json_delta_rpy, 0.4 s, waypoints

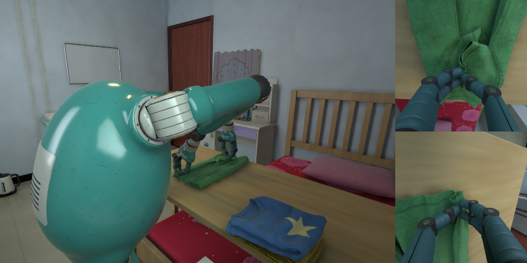R 315 87 849, -3 50 -87, -3 87 50, 0, tips 0 -9 145, 12 4 147, -12 2 145. L 600 23 867, 9 0 -100, -3 100 0, 0, tips 0 6 147, 12 -5 147, -12 -6 147. Base. Camera -276 -666 1273, 66 71 -24, 73 -68 1

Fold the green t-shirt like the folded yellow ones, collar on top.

{"right": {"position": {"x": -0.3, "y": -5.6, "z": 0.3}, "thumb": {"thumb_x": 0.0, "thumb_y": 16.3, "thumb_z": -7.6}, "index": {"index_x": 0.0, "index_y": -13.6, "index_z": -6.7}, "middle": {"middle_x": 0.0, "middle_y": -9.0, "middle_z": -4.5}}, "left": {"position": {"x": 0.0, "y": -9.0, "z": -4.2}, "rotation": {"roll": -0.2, "pitch": -0.5, "yaw": 0.0}, "thumb": {"thumb_x": 0.0, "thumb_y": -18.7, "thumb_z": -9.9}, "index": {"index_x": 0.0, "index_y": 11.8, "index_z": -5.4}, "middle": {"middle_x": 0.0, "middle_y": 13.7, "middle_z": -6.0}}, "base": {"forward": -0.1, "left": 0.0, "turn_left": 0.0}}
